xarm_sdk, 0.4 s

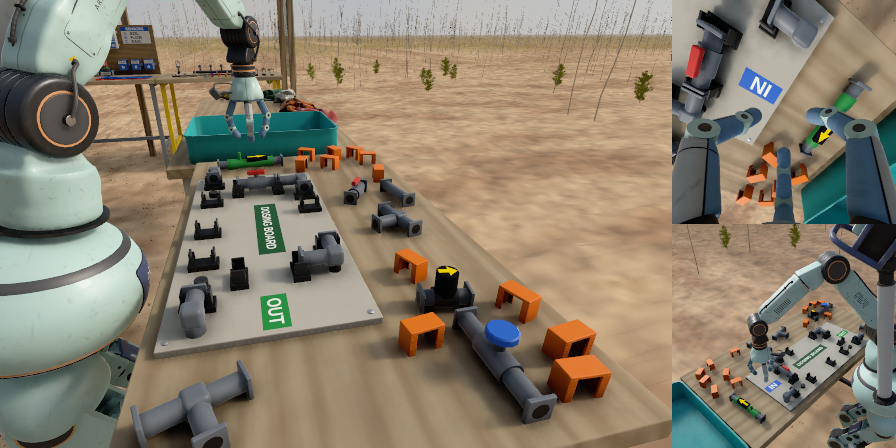R 383 319 952, 0 0 -100, 25 97 0, 58, tips 0 -37 146, 32 19 147, -32 18 147. Base. Camera 67 -740 1197, 44 79 -43, 87 -49 -1
arm.set_servo_cartesian([382.6, 318.6, 952.3, -180.0, -0.2, 165.7])
arm.set_gripper_position(350)
arm.move_thumb(0.0, -37.2, 146.4)
arm.move_index(32.1, 18.7, 146.7)
arm.move_middle(-32.5, 18.4, 146.7)
base.move(0.0, 0.0, 0.0)

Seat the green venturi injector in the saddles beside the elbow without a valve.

arm.set_servo_cartesian([407.4, 422.4, 925.6, -180.6, -0.2, 168.0])
arm.move_thumb(0.0, -37.6, 146.4)
arm.move_index(31.8, 19.2, 146.7)
arm.move_middle(-32.5, 18.5, 146.7)
